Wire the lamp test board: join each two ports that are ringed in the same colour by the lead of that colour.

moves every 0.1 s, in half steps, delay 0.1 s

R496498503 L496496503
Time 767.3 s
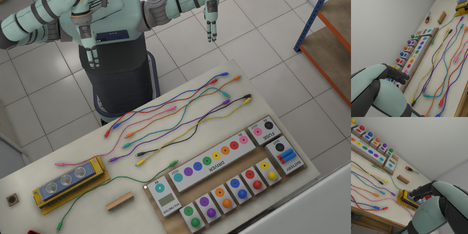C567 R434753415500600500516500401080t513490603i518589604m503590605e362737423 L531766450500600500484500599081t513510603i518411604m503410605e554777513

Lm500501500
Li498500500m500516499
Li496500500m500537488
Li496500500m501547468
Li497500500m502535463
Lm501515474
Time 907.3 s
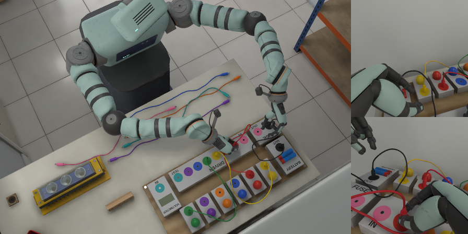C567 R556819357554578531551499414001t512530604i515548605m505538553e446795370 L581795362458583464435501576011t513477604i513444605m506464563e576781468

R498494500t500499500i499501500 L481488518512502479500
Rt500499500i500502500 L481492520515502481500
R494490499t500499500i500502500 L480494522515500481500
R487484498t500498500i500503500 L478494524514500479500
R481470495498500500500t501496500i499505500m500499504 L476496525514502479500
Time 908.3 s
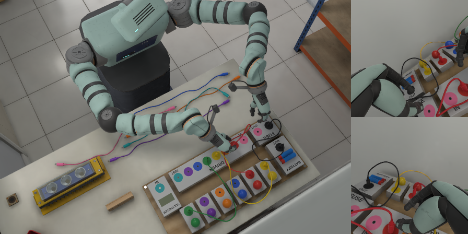C567 R551804354549583527550499413010t513523604i513555606m505536559e444785371 L572794375494599488439506579011t513477604i513444605m506464563e573770471

R429456499485506531500m500500502 L474502527515502481500
R412472496483504532500 L474500527515502481500
R404484497483504532500 L473502529515502481500
R402492498484504533500 L473504529515502481500
R400496496484504533500 L475506529515500481500
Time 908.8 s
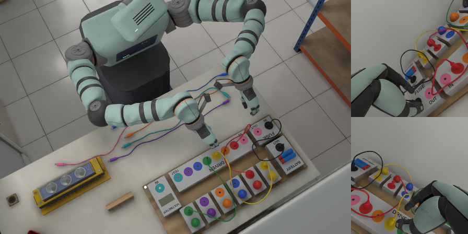C567 R531794353525596512546500411010t513523604i513556606m505536562e436772370 L566795383513599501441507580011t513477604i513444605m506464563e572766471

R398498496484504533500 L472504527512500479500
R396502497484504533500 L472506527514502479500
R396504497486504533500 L475508529515502481500
R398508496486504533500 L475508529515500481500
R398508496484506533500 L476510527515500481500
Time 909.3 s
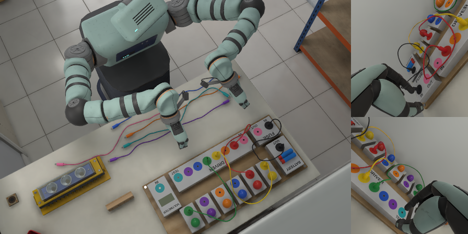C567 R502795351495600496543499410010t513523604i513556606m505536562e420764368 L560798391532594513443507582011t513477604i513444605m506464563e570762470

R398510496486506533500 L476512527515500481500
R400514496486504533500 L476516527513502481500
R402516496484504533500 L476518527513502481500
R404520497484506533500 L478518524514500479500
R406524499486506533500 L478522524514500479500
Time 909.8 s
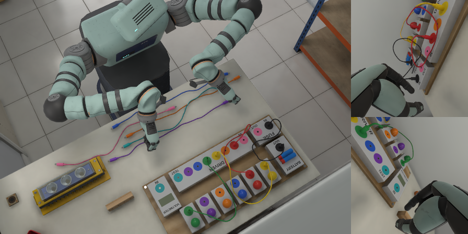C567 R474798349465592482540497408010t513523604i513556606m505536562e405759369 L555802399549584524445508583011t513477604i513444605m506464563e566758467

R410530498486506533500 L480526522515500481500
R418536499486504533500 L483532519515500481500
R429542499485504531500 L485536519513502481500
R443548498485504529500 L486538515511502484500
R458552502488504525500 L492538510510500488500
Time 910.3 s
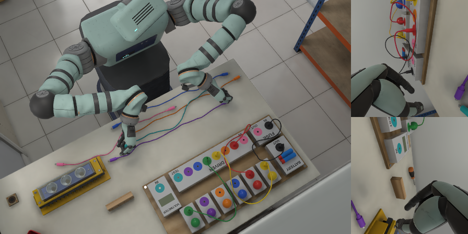C567 R449807348439574472537495407010t513523604i513556606m505536562e395757371 L550811404564569534447507585011t513477604i513444605m506464563e559754459

R474544503491504518500 L495532507506500491500
R490530502494502511500 L497520505503500495500
R498516502 L499508504502500498500
R499504504500500502500
hold
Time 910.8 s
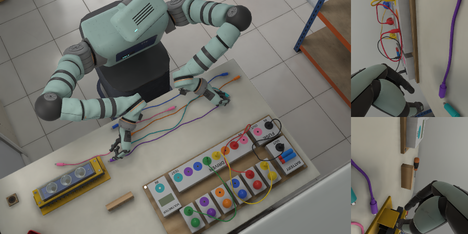C567 R443817347428562468536493407010t513523604i513556606m505536562e399759370 L549818406569561538448506585011t513477604i513444605m506464563e555755453

hold
hold
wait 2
R503498504 L500498502
hold
hold
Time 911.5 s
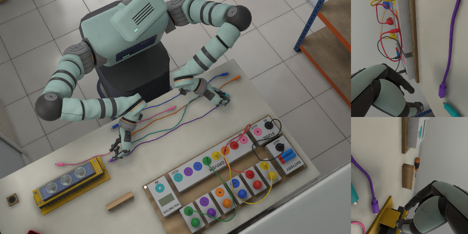C567 R443817347428562468536494407010t513523604i513556606m505536562e400759370 L549818406569561538448506585011t513477604i513444605m506464563e555755453

R500498502 L498498502
R500506502 L498506502500502500500
R498518500 L498518502
R498530498500502500500 L500530502500504500500
R497538496e511532484 L500538502
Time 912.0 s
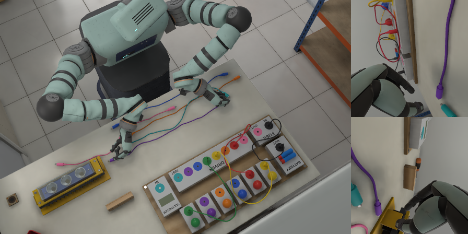C567 R443820347428562468536494407010t513523604i513556606m505536562e401760369 L549820406570561537449506586011t513477604i513444605m506464563e556756452

R498538498e511536484 L498536502500502500500
R498532500 L498530502
R498524502 L498522502
R499516504 L498516502
R499510504 L499510504
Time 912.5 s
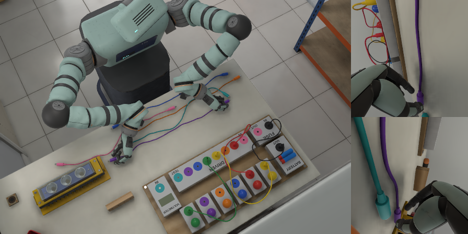C567 R443830346428561469535494407010t513523604i513556606m505536562e403766366 L550830406570561536450506587011t513477604i513444605m506464563e556762448

R499506504 L500506502
R500502502
hold
hold
Rt501502500i500496500 Lt503498500i500502500
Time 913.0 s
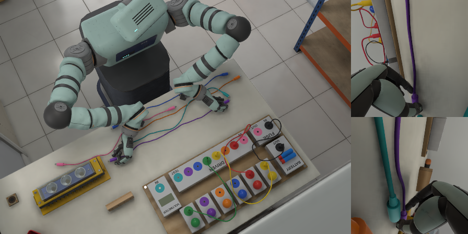C567 R443832347428562469535494407010t511523604i513556606m505536562e404767365 L549832406570561536450506587010t511477604i513444605m506464563e556763447

Rt501505500i500494500 Lt502496500i500504500
Ri501494500 Li500505500
Rt502505500i501493500 L500498502t502495500i500505500
Rt502505500i501494500 Lt502495500i500505500
Rt502503500i501492499 Lt502495500i501506500
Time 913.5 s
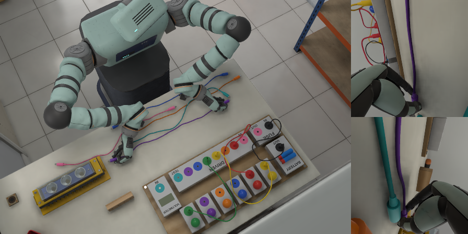C567 R443832347428562469535494407003t511527605i513550606m505536562e404767365 L549832406570561536450506587005t511474604i513449606m506464563e556763447

Rt502507498i502490497m500500499 Lt502495500i501507500
Rt503515494i503483492m500500497 Lt502499500i501504499
Rt503522491i504478489 Lt503491497i502511496m500500498
Rm500500497 Lt503483493i503518491m500500497
Rt503522491i504478489m500500497 Lt504478491i505522489
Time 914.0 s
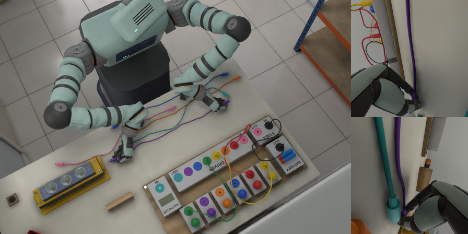C567 R443832346428562469535494407000t511529604i513547606m505536560e404767365 L550832406570561536451506587001t511471604i513451606m506464562e556763447

Rt504522491 Lm500500497
Rm500500497 Li504522490
Lm500500497
hold
R500496502t504520492i503479490m500500498 L498498502t503481492i503521490m500500497
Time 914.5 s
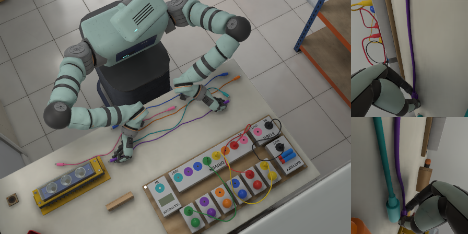C567 R443832346428562469535494407000t511529604i514547606m506537556e404767365 L550832406571561536450506587000t511470604i514452606m506464557e556763447

R501486504t504518494i503481492 L498490502498500502500t503483494i503519492
R503472504501500496500t504516495i502483493m500501498 L496476501499500504500t503485495i502518493m500500497e510498512
R509452504501502492500t504511497i501488496 L493456497497500507500t504488496i501514494e512490520
R513434506502502489500t503506498i500493497m500501499 L491440496495500507500t503493498i499509497m500499498e509480525
R517424505502502489500 L492430491494500509500t504494499i498506498e507478527
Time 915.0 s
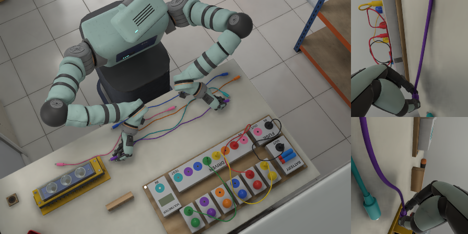C567 R444826347429564470534493406001t511529604i516547606m506537553e402764367 L549827405569564535450506587000t510470604i517453606m506463554e557761450

R520424500503502485500t503507498i501493498m500500501 L492428487492498512500m500499500e509482527
R529422493505502481500t502508498 L494426481490498514500m500500501
R536422487504504479500i501493498 L495426474489500516500t501493498m500500502
R544426484504504477500t501507498m500500501 L496426468487500519500
R549428479505504473500 L499426462484498521500
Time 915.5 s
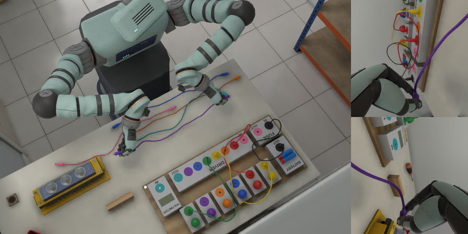C567 R453804345442577475530492405002t513528604i514548606m506538554e398757371 L547806399558576529449507586002t513471605i514451606m506463554e559754458

R556436471506504468500t501508498i501492497e517510493 L502434455482498524500
R559446467506504466500t501510497i501491496e526518487 L503444451482498526500t501492497i501508497
R560458463506504466500t501511497i502489496m500500499 L507454448482498526500t501491497i501509497m500500499
R562466460506504464500t501512496 L509462448480498526500t501490497i501510496
R564476460506504464500t501513496i502488496m500500498 L509472448480498526500t501489497i501511496
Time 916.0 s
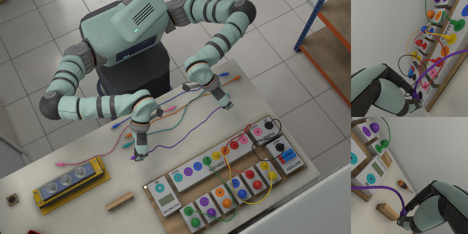C567 R470790336467593483523490403002t513528604i514547606m506538554e403757370 L547791384537591517445507583002t512471604i514452606m506463554e560755459

R565482458504506465500t501513496i501487495 L510478445480498526500t501487496i502512495m500500499
R565490454504506465500 L512484443480500526500i502513495
R565496454506504464500 L514490443480500526500
R565500454506504464500 L514494443481498528500
R565502456506504464500 L512498443481498528500
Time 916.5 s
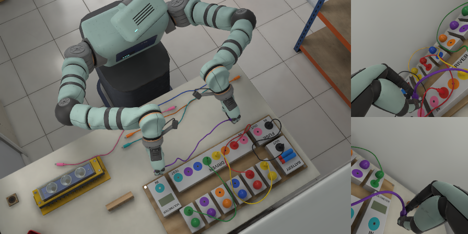C567 R489787323498600491515491401001t512528604i513547606m506538553e414763367 L550787368512599501442506581001t512471605i513452605m506462553e561761454

R563508456506506464500 L512500445480498526500
R559512457504506465500 L513500447480498526500
R558518459504504465500 L513502447480498526500
R556526461506504464500 L511506447480498526500
R554538464506506464500 L511510447480498526500
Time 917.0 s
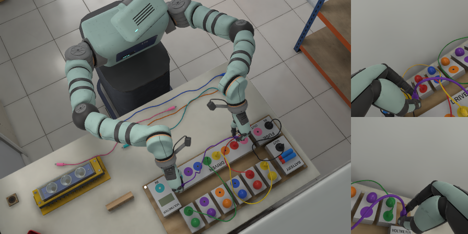C567 R508790311530595497507494400001t512528604i513547606m506538553e426771367 L553787351486598484439504579001t512471605i513452605m506462553e559768448

R549546467506506466500 L509512450481498528500
R540554472504504469500 L510516453481498528500
R529560480503504471500 L509520460480498526500
R518562489504504477500 L508528466480496526500
R509554496503502483500 L505532473482496524500
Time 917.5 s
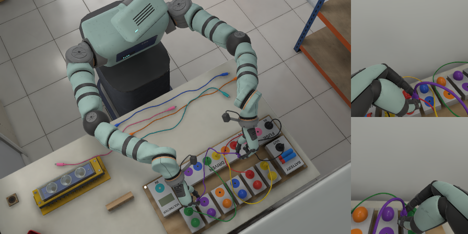C567 R520804302556583500502499400001t512528604i513547606m506538553e432782365 L556791337462586467436501577001t512471604i513452605m506462553e558777442

R504538501502502489500t501509497i502490497 L501528486487498519500t502489496i502510496
R498522502501502494500t500506498i501494498 L500520498492500512500t501493498i501507498
R497510505t501506498i501493498m500500501 L498508502495500505500i501505498
Rm500500502 L499500504m500500501
Ri501492498 Li501506498
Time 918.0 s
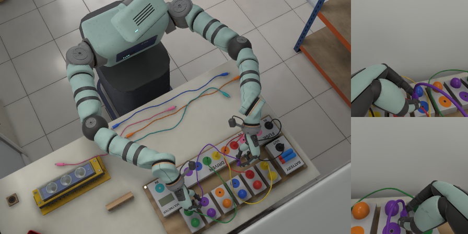C567 R521812302562578500500500400002t511528604i513548606m506538553e430789364 L556797333452578459435500576002t511471604i513451606m506462553e560784442

Lm500500502
hold
hold
R497496505
R495496505 L494496503
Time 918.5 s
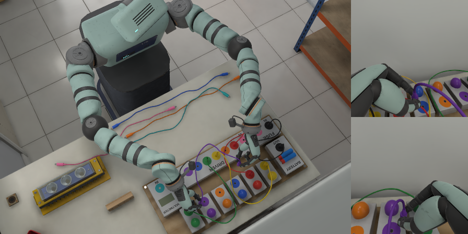C567 R521812301562579500500500400002t511527604i513547606m506538555e430789364 L556797334452578459435500576002t511471604i513451606m506462555e560784442

hold
hold
hold
R510500508498500498500e515498505
R519502515496500499500
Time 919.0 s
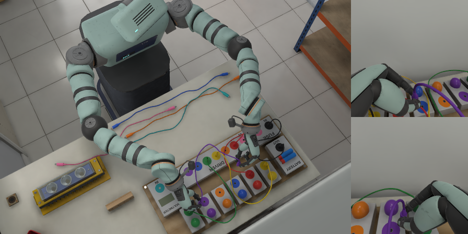C567 R521812302562578500500500400002t511527604i513547606m506538555e429789363 L556797333452578459435500576002t511471604i513451606m506462555e560784442

R519504515496500499500
R515510514496500499500 L499496504
R506512509
R499508504
R498506502
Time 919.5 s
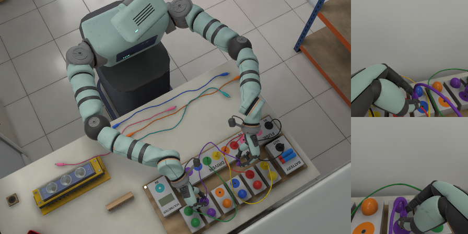C567 R526815304563578498500497400002t511527604i513547606m506538555e432789364 L556797334452578459435500576002t511471604i513451606m506462555e560784442

R499504504
R497504505
R496506503t501508498i501492497m500499501
Rt501509498i501491497
Rt501510497i502490496m500500499
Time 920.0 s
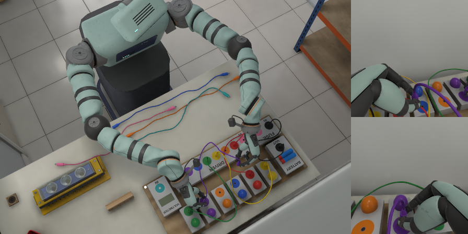C567 R526817304563578497500496400002t512527604i513547606m506537555e431790364 L556797334452578459435500576002t511471604i513451606m506462555e560784442

Rt501512497i502489496
Rt501513496i502488495m500501498 L498498502
Rt501517495i502485494
R498506500t502522491i504479490
R500512500t502523491i504478490
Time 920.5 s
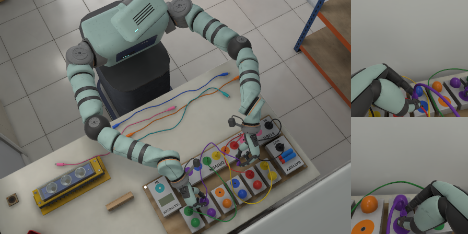C567 R526817304563578498500497400002t512528604i513546606m506538554e431790364 L556797334452578459435500576002t511471604i513451606m506462555e560784442

R498514500
R498518500i504478489
hold
hold
hold
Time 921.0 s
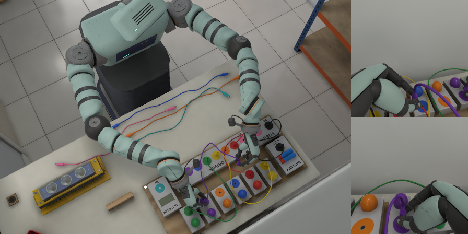C567 R526818304563578498500496400001t514528604i514546606m506538553e432791364 L556797334452578459435500576002t511471604i513451606m506462555e560784442

hold
hold
R498512502t500524490i504476488m500500499
R496516503t500525489i504475487
hold
R498518500t500525489
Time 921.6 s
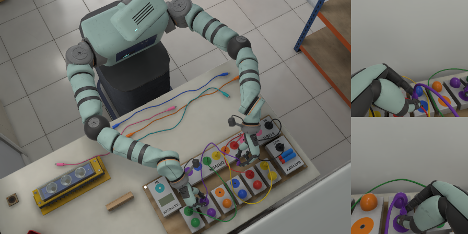C567 R525818304563577497500496400001t514529604i514546606m506538553e431791364 L556797334452578459435500576002t511471604i513451606m506462555e560784442

hold
Rt502525489i505474486
hold
hold
R500506500t501524490i504476488 L492498499
R500502500t501521492i504479490 L482496499
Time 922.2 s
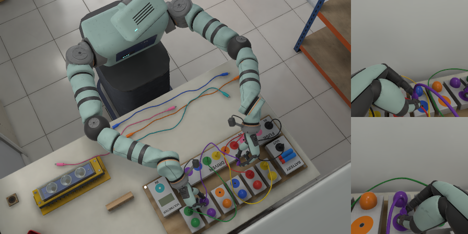C567 R525819304563578497500496400001t514529604i514546606m506538552e431792364 L556797334452578459435500576002t511471604i513451606m506462555e560784442

R498500500t500519493i503481491 L472496501
R498498500t500514495i502486494 L462494501
R498496502t500505499i500495499 L455494500
R498496502t501500500i499501500 L453494500
Rt501500500i500501500 L454496502502500498500
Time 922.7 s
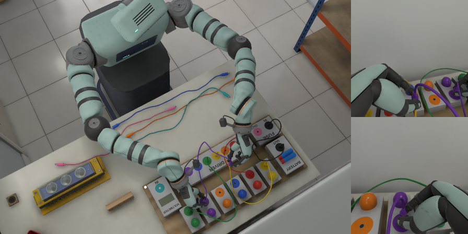C567 R525819304563578498500497400002t513527605i514547606m506538552e431791364 L548797333452578459435500576002t511471604i513451606m506462555e559783441

R498496502t500499499i500502499 L454498502
R492490503i500503500 L451498501
R487482504t500496500i499507500m500500501 L451498501
R478468504500498500500t500495500i499507500m500500502 L451500501
R472452505t499497500m500499506 L449502501
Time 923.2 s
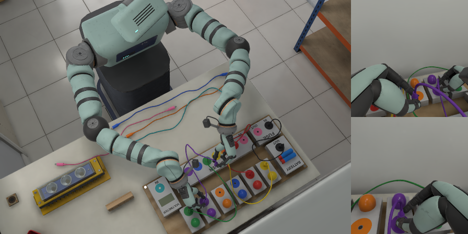C567 R524817304563578498500497400007t513524604i514551606m506538553e430790363 L535797333453579460435500576002t511471604i513451606m506462555e557782440

R474436505500496500500t499500500m500497505 L450504503e483492485
R477426506502492500500t500502500m500499505 L452506503502500500500e481494485
R462436513502482500500m500501503 L454510502
R442456517502474500500t500501500m500501503 L455514500
R432474519502474500500 L459518499
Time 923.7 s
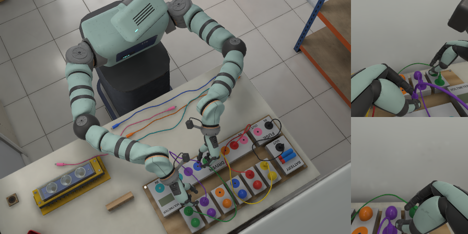C567 R516801305563578503508497400011t513523604i513556606m506536559e422784362 L522799333453579460435500576002t511471604i513451606m506462555e553780437

R432484519504474499500 L464522501
R438490519504476501500m499500501 L474528503
R446494518502478502500 L485528505
R464498515502484500500 L492522503
R477498510502490500500m500500501 L496512503
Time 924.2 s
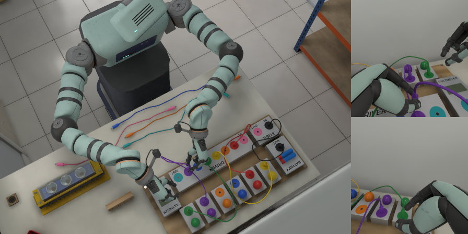C567 R499797310560578519531499405011t513523604i513556606m505537562e403785360 L513806332453579460435500576002t511471604i513451606m506462555e552783435

R489498506 L501504504500500498500
hold
hold
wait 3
R503498504 L503496504
hold
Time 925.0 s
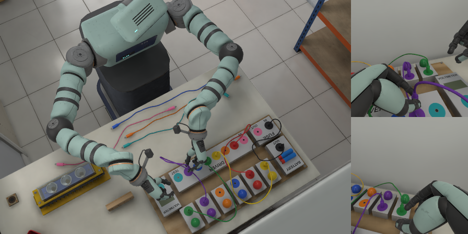C567 R496797311559577522535500406011t513523604i513556606m505536562e400786360 L513808332454579460435500576002t511471604i513451606m506462555e552784434

hold
hold
L499506504500500502500
L499516504499500504500
L500520502
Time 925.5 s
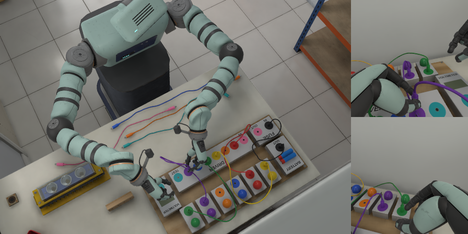C567 R496797311559577522535500406011t513523604i513556606m505536562e401786360 L513809332453579460435500576002t511471604i513451606m506462555e552784435

L500518502
L499516504
L499514504
L501510504
L500506502
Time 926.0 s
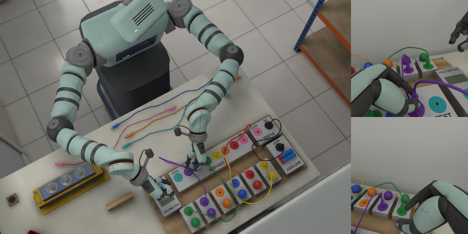C567 R497797311559578522535500406011t513523604i513556606m505536562e401786360 L513815332453578460435499576002t511471604i513451606m506462555e553787435

L500504502
L501504504
L501504504
L501506504
Lt501492498i501508498
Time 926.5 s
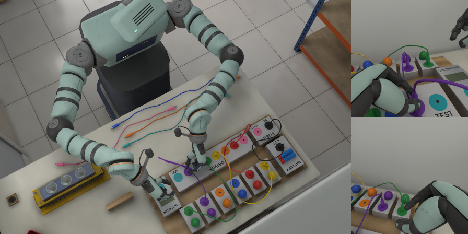C567 R496797311559578522535500406011t513523604i513556606m505536562e401786360 L513816332452578460435500576002t512471604i513451606m506462555e553789435

L500502502t501491497i501509497m500500499
Lt501490497i502510497m500500498
Lt501489496i502511496
Lt501485495i502514495
L500504502t502479491i503521491
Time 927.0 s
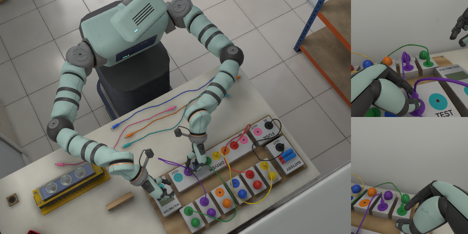C567 R497797311559578522535500406011t513523604i513556606m505536562e401786360 L513817332452578460435500576001t512471604i514451606m506462554e553789435

L500510502t502479491
L500512502t502479491i504521490
L500514502
hold
hold
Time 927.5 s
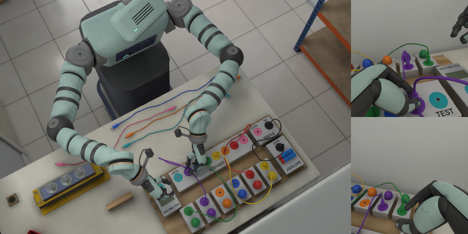C567 R496797311559578522535500406011t513523604i513556606m505536562e401786360 L513818333452578460435500576000t513470604i514452606m506462553e553790435

L500512500t501478490i504524489m500500499
Lt502476489i505525488
L500514502
hold
hold
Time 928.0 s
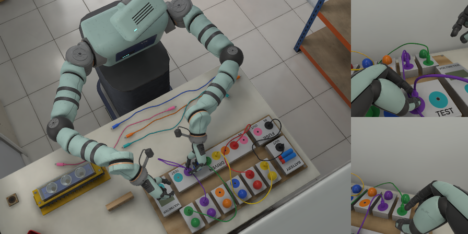C567 R496797311559577522535500406011t513523604i513556606m505536562e401786360 L513818333452578459435500576000t514469604i513451606m506462553e553790435

hold
L500514502
Lt499477490i505526487
L500516502t501477490
hold
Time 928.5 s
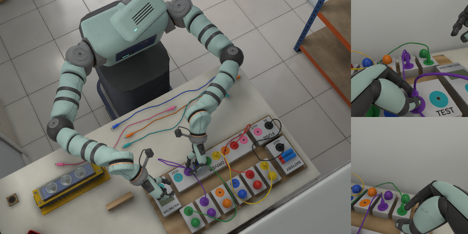C567 R496797311559577522535500406011t513523604i513556606m505536562e401786360 L513819333452578459435500576000t514469604i514451606m506462553e553790435

hold
hold
L498506502t500479491i504525488
L498502502t500485494i503518492
L498500502t500495498i501506498
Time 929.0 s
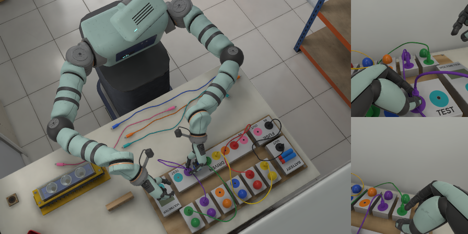C567 R497797311559578522535500406011t513523604i513556606m505536562e401786360 L513819333452578460435500576000t515469604i514451606m506462553e553791435

L499500504t500501500i500499500
L499500504t500501500
L501496504t500501500i500499500
L506492509t500502500i500498500
L513486516t500505500i500494499m500500501e510492510
